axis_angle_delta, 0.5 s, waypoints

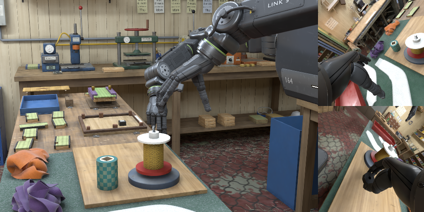R 460 -240 93, 0 0 -100, 32 95 0, 25, tips 13 21 104, 20 59 105, 5 57 105, -8 34 49, -18 33 44. L 535 135 266, 0 0 -100, -94 34 0, 81, tips 13 10 103, 18 -89 104, 3 -90 105, -11 -90 102, -24 -88 86. Base. Camera 852 909 459, -31 -92 -22, -95 32 0

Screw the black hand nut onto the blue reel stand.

right position: 3.8 7.8 6.7; rotation: 0.02 0.00 1.00 23.1; gripper: 1.0; thumb: 0.2 2.4 -0.8; index: -0.2 -1.2 -0.4; middle: 0.0 -1.1 -0.4; ring: 0.0 0.1 -0.2; little: 0.0 0.1 -0.1
left position: 0.0 0.0 0.0; rotation: -0.92 -0.37 -0.11 0.1
base: 0.0 0.0 0.0
